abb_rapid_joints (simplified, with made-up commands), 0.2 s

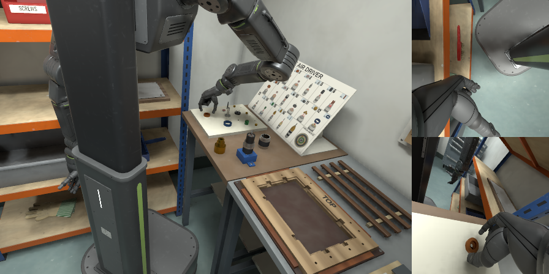R joints 47 30 -87 79 94 -48 -74, 400 -53 843, 0 0 -100, -29 96 0, 27, tips 13 12 105, 13 66 105, 6 37 62, -8 34 55, -18 33 50. L joints -25 9 -8 32 10 -25 10, -111 274 585, -81 -5 -58, -56 -18 81, 81, tips 13 10 103, 18 -89 104, 3 -90 105, -11 -90 102, -24 -88 86. Torso joints 886. Base. Camera -521 -512 1375, 75 37 -55, 49 -87 9
T_ROB_R: MoveAbsJ [46.7,30.4,-87.1,79.2,94.2,-47.8,-73.7], v10, fine, tool0;
T_ROB_R: g_MoveTo 26.9;
T_ROB_R: Set_thumb [12.6,12.0,104.6];
T_ROB_R: Set_index [12.8,66.4,105.2];
T_ROB_R: Set_middle [5.6,36.5,62.0];
T_ROB_R: Set_ring [-8.1,33.6,55.1];
T_ROB_R: Set_little [-17.6,32.7,49.7];
T_ROB_L: MoveAbsJ [-24.9,8.9,-7.6,32.0,9.6,-24.9,10.2], v10, fine, tool0;
T_ROB_L: g_MoveTo 80.6;
T_ROB_L: Set_thumb [12.6,10.5,103.3];
T_ROB_L: Set_index [17.7,-89.1,104.2];
T_ROB_L: Set_middle [3.4,-89.6,105.2];
T_ROB_L: Set_ring [-10.5,-90.1,102.1];
T_ROB_L: Set_little [-23.7,-87.9,85.7];
Set_torso [886.3];
Set_base [0.0,0.0,0.0];

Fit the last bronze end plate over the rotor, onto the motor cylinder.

T_ROB_R: MoveAbsJ [47.1,30.3,-87.6,78.8,94.7,-47.6,-74.0], v10, fine, tool0;
T_ROB_R: Set_thumb [12.7,11.7,104.5];
T_ROB_R: Set_index [12.8,67.0,105.6];
T_ROB_R: Set_middle [5.6,35.6,61.3];
T_ROB_R: Set_ring [-8.2,34.3,54.3];
T_ROB_R: Set_little [-18.1,33.5,48.9];
T_ROB_L: MoveAbsJ [-24.8,8.9,-7.7,31.8,9.6,-24.8,10.2], v10, fine, tool0;
T_ROB_L: Set_thumb [12.6,10.4,103.3];
T_ROB_L: Set_index [17.7,-89.0,104.2];
T_ROB_L: Set_middle [3.4,-89.5,105.2];
T_ROB_L: Set_little [-23.6,-87.9,85.7];
Set_base [-0.1,0.0,0.0];
